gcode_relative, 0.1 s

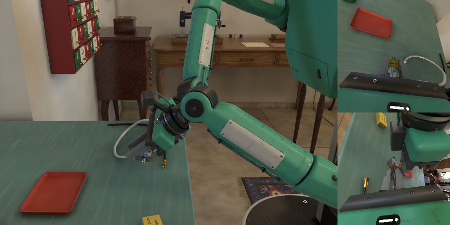R 686 232 71, 63 63 -46, 52 9 85, 11. L 732 264 78, 70 -28 -65, -18 -96 23, 24. Camera 731 940 453, -12 -92 -38, -99 13 0

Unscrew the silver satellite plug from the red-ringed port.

T1 G91 G1 X0.0 Y-0.5 Z-0.2 A-0.8 B-3.6 C0.6 S0.0
T2 G91 G1 X0.3 Y-0.3 Z-0.2 A0.0 B0.0 C0.0 S0.4
